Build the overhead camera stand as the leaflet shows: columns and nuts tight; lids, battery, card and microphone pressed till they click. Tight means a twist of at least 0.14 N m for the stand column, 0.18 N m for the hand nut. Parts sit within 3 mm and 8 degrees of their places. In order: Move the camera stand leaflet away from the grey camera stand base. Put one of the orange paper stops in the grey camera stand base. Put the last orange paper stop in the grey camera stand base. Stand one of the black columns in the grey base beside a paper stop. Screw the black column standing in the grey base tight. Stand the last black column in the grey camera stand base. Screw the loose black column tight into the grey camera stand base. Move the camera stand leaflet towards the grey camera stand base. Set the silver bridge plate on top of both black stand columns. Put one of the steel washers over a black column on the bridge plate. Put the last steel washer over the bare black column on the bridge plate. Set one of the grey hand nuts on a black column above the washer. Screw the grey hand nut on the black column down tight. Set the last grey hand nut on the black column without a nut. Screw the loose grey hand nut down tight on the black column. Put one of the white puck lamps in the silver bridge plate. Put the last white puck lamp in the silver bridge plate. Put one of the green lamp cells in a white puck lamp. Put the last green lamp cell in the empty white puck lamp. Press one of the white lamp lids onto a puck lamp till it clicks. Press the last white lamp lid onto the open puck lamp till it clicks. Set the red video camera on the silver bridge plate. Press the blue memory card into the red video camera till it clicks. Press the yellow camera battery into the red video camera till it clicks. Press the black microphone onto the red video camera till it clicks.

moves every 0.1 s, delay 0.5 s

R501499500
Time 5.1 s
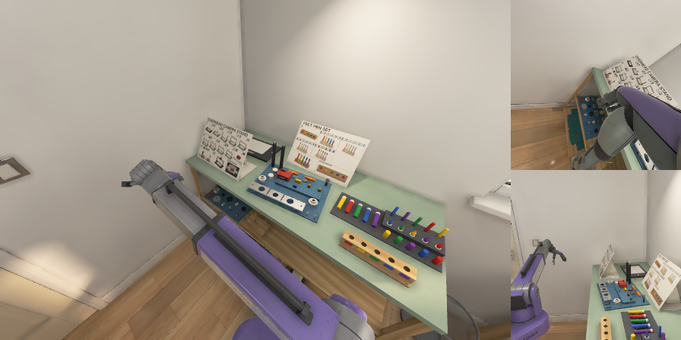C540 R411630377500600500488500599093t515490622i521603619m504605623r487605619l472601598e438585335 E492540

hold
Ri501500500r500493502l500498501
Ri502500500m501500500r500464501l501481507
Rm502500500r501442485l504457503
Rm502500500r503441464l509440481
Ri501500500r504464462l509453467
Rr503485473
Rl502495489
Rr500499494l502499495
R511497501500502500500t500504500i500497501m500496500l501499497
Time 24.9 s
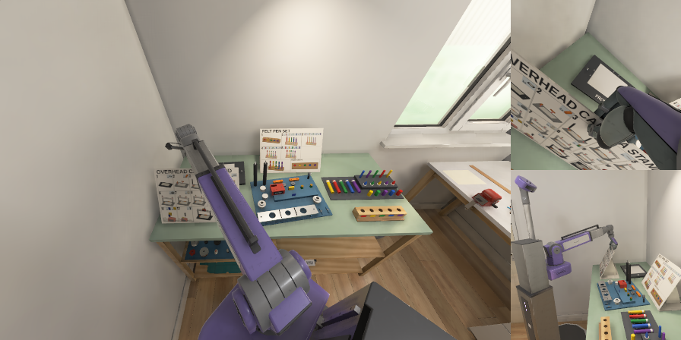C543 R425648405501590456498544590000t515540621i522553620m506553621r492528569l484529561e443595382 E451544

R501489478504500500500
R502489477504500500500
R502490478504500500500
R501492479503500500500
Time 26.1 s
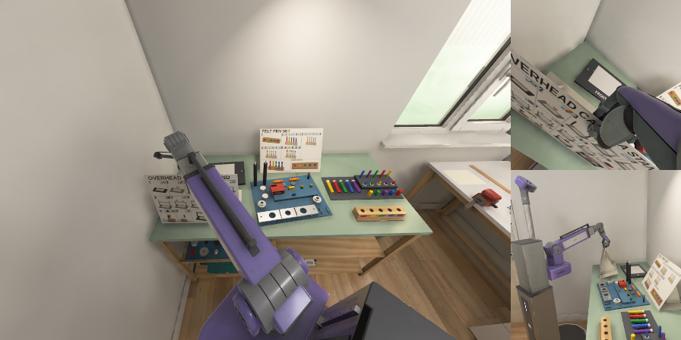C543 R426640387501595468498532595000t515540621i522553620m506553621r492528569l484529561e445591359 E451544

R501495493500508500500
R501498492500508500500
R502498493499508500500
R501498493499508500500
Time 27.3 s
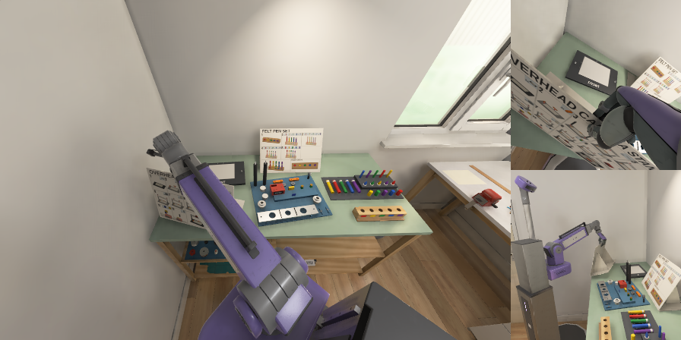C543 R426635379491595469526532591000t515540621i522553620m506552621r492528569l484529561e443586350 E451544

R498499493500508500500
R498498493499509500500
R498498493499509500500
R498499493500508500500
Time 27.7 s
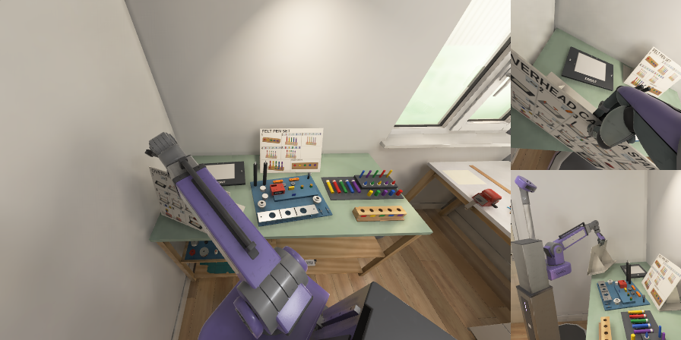C543 R425635376488595470536532588000t515540621i522553620m506552621r492528569l484529561e441586348 E451544

R498499493500508500500
R497499493500508500500
R497498493500508500500
R497498493499508500500
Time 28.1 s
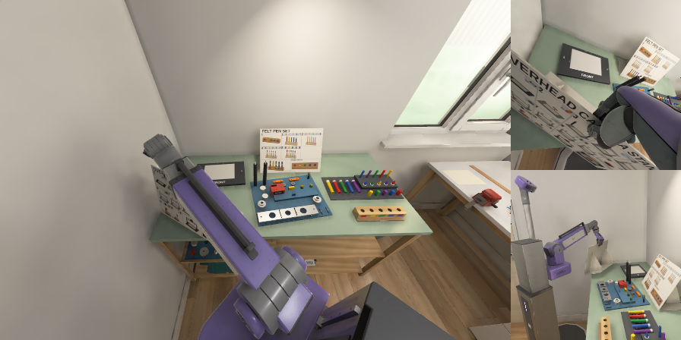C543 R423635373484594471547533582000t515540621i522553620m506552621r492528569l484529561e439586346 E451544

R497498493499508500500
R497499494500508500500
R497499494500508500500
R497499493500508500500
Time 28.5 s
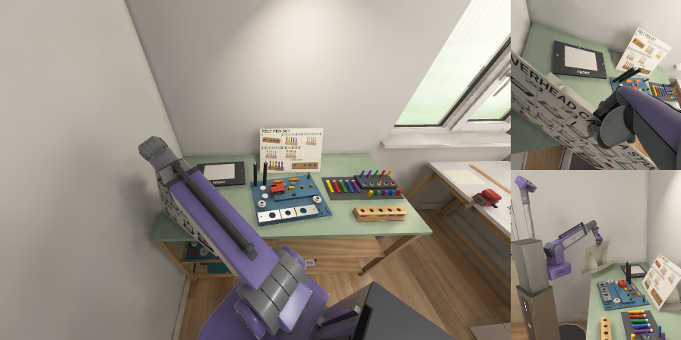C543 R422635370481595474556532577000t515540621i522553620m506552621r492528569l484529561e437586344 E451544

R496499493500508501500
hold
R500498499499502500500
hold
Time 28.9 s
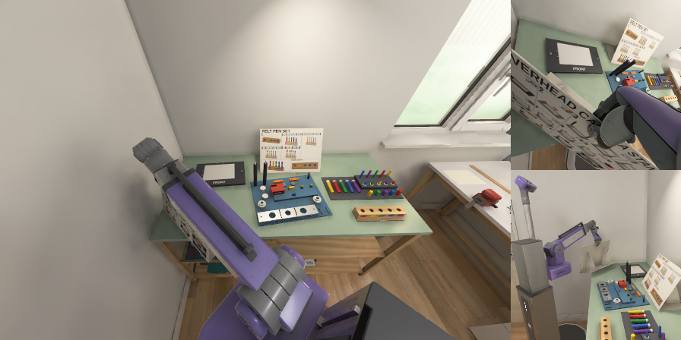C543 R420635368478595476564532570000t515540621i522553620m506552621r492528569l484529561e434586342 E451544

hold
hold
R502502503
R502506506
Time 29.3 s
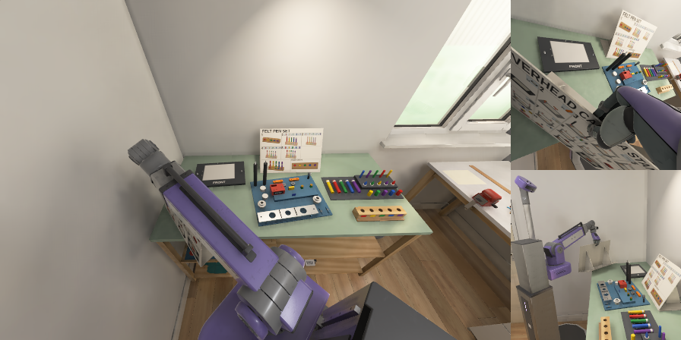C543 R418635365476595478570533564000t515540621i522553620m506552621r492528569l484529561e432586341 E451544

R501510507
R501511505
R501509503
R502507502
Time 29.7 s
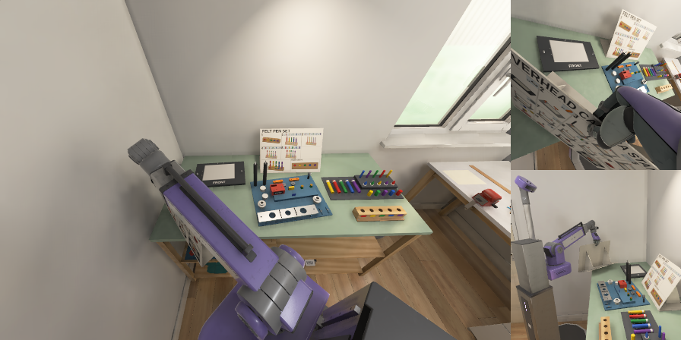C543 R419635366476594478570533563000t515540621i522553620m506552621r492528569l484529561e432586341 E451544

R504505502500501501500
R506503504
R509502507499500502500
R511503509498500503500
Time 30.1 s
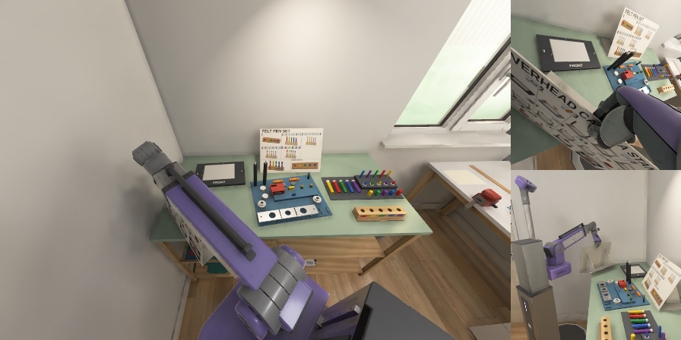C543 R419639368476594478570533563000t515540621i522553620m506552621r492528569l484529561e432589343 E451544

R513505511497500503500
R514506512497500503500
R515507512497500503500
R515508512497500503500
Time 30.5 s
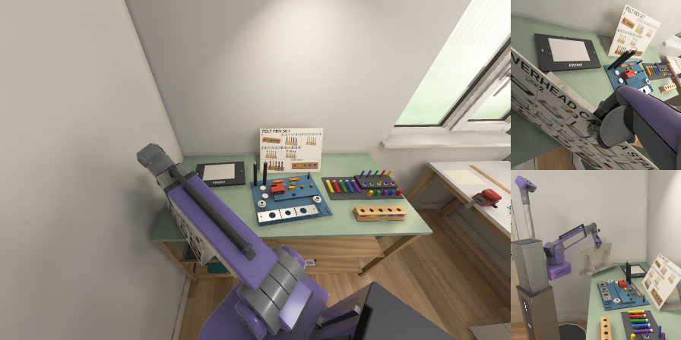C543 R420642369475594478570534563000t515540621i522553620m506552621r492528569l484529561e433591344 E451544

R513508511497500503500
R511507510498500503500
R509506507499500502500
R506504505499500501500
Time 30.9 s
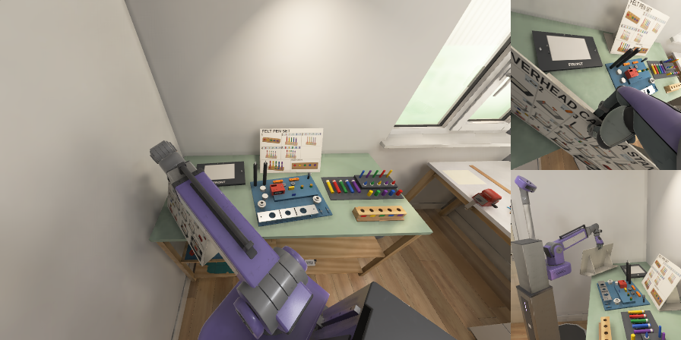C543 R425644374471592474569539561000t515540621i522553620m506552621r492528569l484529561e439593349 E451544

R503502502
hold
R501500500
hold
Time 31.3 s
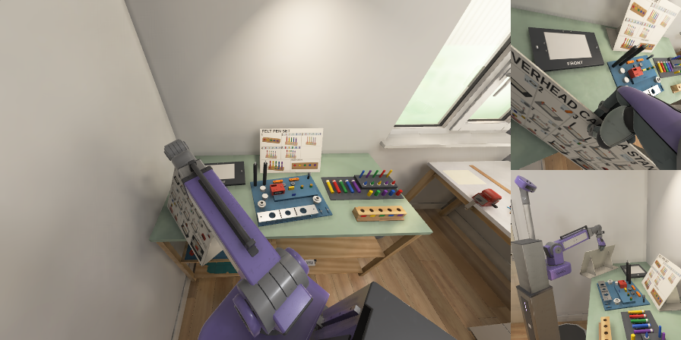C543 R430647378467590470567545560000t515540621i522553620m506552621r492528569l484529561e445595354 E451544

hold
Rt502514494i499493497m499494497r500500498l500500501
Rt501500500i500499500m500499500r500499500l499500500
Rt500499500i500501500m500501500r499500500l501500500
Rr500501500l501500500
Rt500500499i500501499m500501499r500501500
Rt500499500i500501500
Rt500495500i500505501m500505500l500500501
Rt500490501i501514502m500513501r500501503l500500503
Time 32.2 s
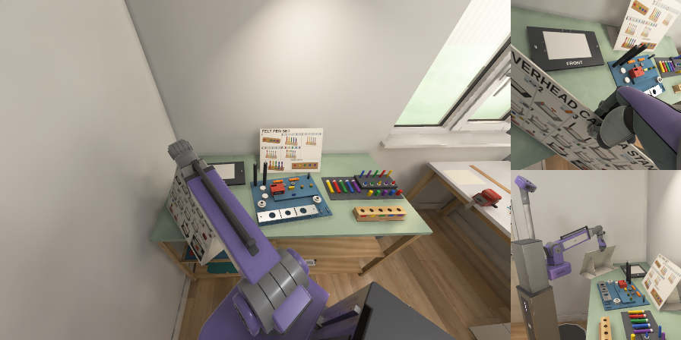C543 R431648379466589470566545559000t515539621i522554621m506554622r492527569l483529561e447596355 E451544

Rt500487501i501519502m500517501l499502505
Rt500488501i501516501r499501503l500502505
Rt500493500r499501503
Ri501502500r499501503l500501502
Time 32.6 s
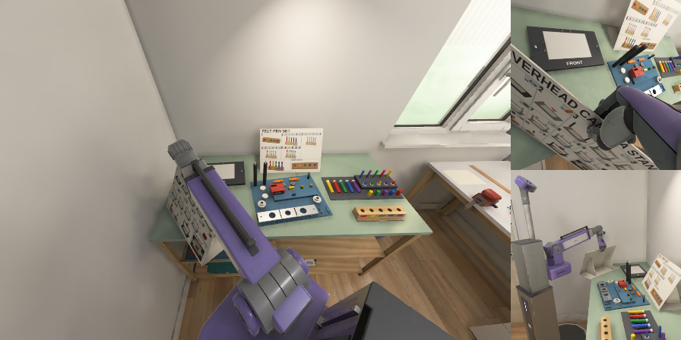C543 R431648379466589470566545559003t515538621i522556621m506556621r492528570l483529561e447596355 E451544

Rr500501503l500501502
Rt500499500i500498500l500501502
R502495501i500498500r500501502l500501502
R505486503i500497500l500501503
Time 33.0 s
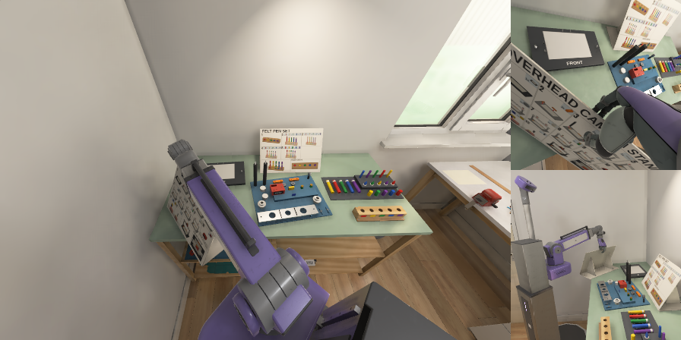C543 R431648379466589470566545559035t515524622i523576623m506573622r492530574l482530566e447596355 E451544

R507478505
R507476506
R505482504
R503491502
hold
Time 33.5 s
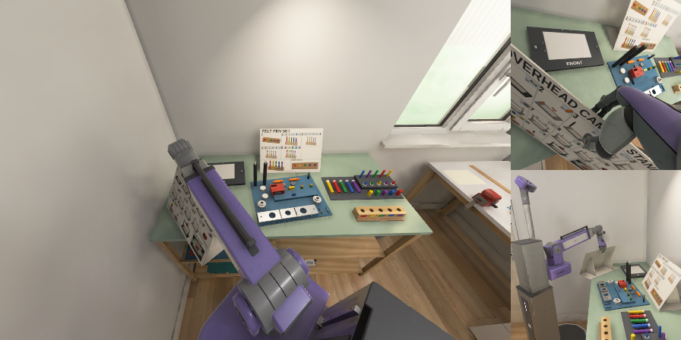C543 R431647379466589470567545559037t515522622i524575623m506574622r491531578l482532568e447596355 E451544

hold
R500499500
hold
hold
